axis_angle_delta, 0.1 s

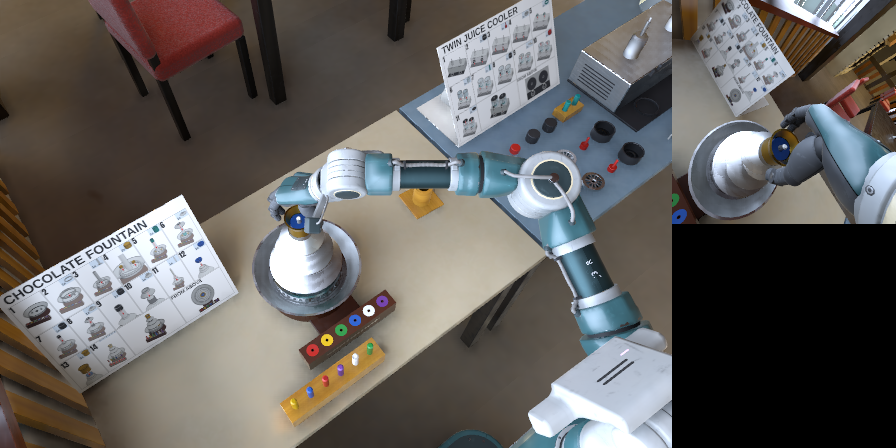R 670 60 306, 0 1 -100, 87 49 0, 70, tips 15 4 124, 24 89 125, 6 89 126, -10 40 64, -22 40 58. Base. Camera 161 302 1222, 43 -28 -86, -59 -81 -3

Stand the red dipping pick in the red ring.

position: -0.1 0.1 1.9; rotation: 0.42 -0.70 0.57 0.4; gripper: 7.1; thumb: 0.0 0.1 0.0; index: 0.0 0.0 0.0; middle: 0.0 0.0 0.0; ring: 0.0 0.0 0.2; little: 0.0 0.0 0.1
base: 0.0 0.0 0.0
